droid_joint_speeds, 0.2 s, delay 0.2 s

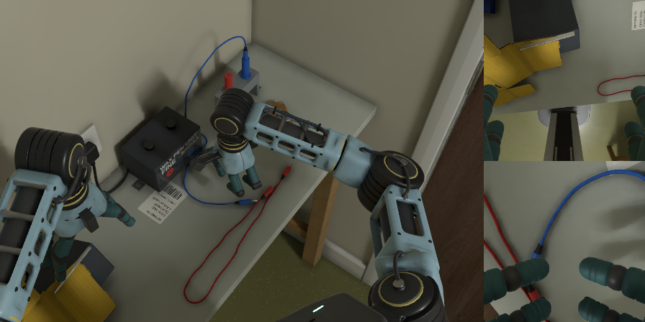R joints 59 53 -52 87 71 -101 41, 520 -337 48, 0 0 -100, 96 -26 0, 21, tips 19 -18 109, 19 19 109, -19 19 109, -19 -19 109. L joints 121 6 -101 64 -60 97 -33, 498 -1 269, 0 0 -100, 0 -100 0, 112, tips 19 66 131, 19 -66 131, -19 -66 131, -19 66 131. Torso joints 653. Base. Camera 26 138 1093, 41 -41 -82, -71 -70 0

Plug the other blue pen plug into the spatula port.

[-0.10, 0.19, 0.00, 0.31, 0.12, 0.05, 0.75, 0.81, 0.000, 0.000, 0.000, 0.000, 0.000, 0.000, 0.000, 0.000, 0.000, 0.000, 0.000, 0.000, 0.00, -0.01, 0.00, -0.02, 0.00, 0.01, -0.01, 0.00, 0.000, 0.000, 0.000, 0.000, 0.000, 0.000, 0.000, 0.000, 0.000, 0.000, 0.000, 0.000, -0.003, 0.000, 0.000, 0.00]
